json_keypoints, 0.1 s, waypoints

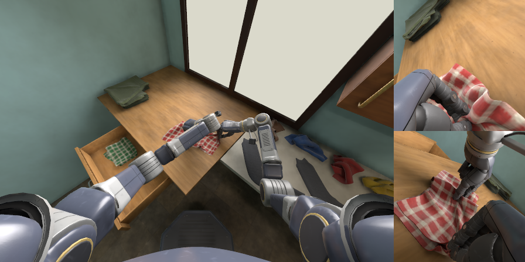R 548 -135 792, 9 33 -94, 24 91 34, 0, tips 13 41 124, 22 48 125, 3 49 127, -13 47 122, -28 49 109. L 577 27 792, 6 6 -100, -68 -73 -9, 0, tips 15 -33 124, 24 -47 125, 7 -47 125, -10 -43 56, -22 -42 51. Base. Head 0 52. Camera 109 -1 1407, 61 0 -79, 0 -100 0
{"right": {"points": [537.2, -174.3, 905.0, 545.7, -143.9, 788.8, 550.5, -125.7, 795.6], "thumb": [12.8, 41.0, 123.7], "index": [21.8, 48.0, 124.9], "middle": [3.0, 49.1, 126.7], "ring": [-12.7, 47.1, 121.7], "little": [-27.6, 49.2, 109.0]}, "left": {"points": [570.5, 18.9, 911.9, 570.3, 19.4, 791.5, 584.0, 33.9, 793.2], "thumb": [15.2, -33.4, 124.1], "index": [24.1, -47.5, 124.8], "middle": [6.5, -47.0, 125.3], "ring": [-10.2, -42.8, 55.6], "little": [-22.1, -41.9, 50.8]}, "base": [0.0, 0.0, 0.000], "head": [0.001, 0.906]}

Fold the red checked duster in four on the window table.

{"right": {"points": [537.3, -177.5, 902.5, 545.7, -147.4, 786.2, 550.5, -129.2, 793.0], "thumb": [20.6, 76.9, 103.5], "index": [18.0, 27.1, 113.9], "middle": [5.4, 36.0, 119.2], "ring": [-12.6, 47.3, 121.7], "little": [-27.7, 50.0, 109.0]}, "left": {"points": [569.6, 15.9, 910.0, 569.5, 16.1, 789.6, 583.2, 30.6, 791.3], "thumb": [20.1, -72.1, 105.0], "index": [18.2, -31.5, 116.7], "middle": [3.2, -29.3, 113.1], "ring": [-10.5, -42.5, 56.0], "little": [-21.5, -41.5, 51.3]}, "base": [-0.5, 0.5, 0.000], "head": [0.006, 0.911]}
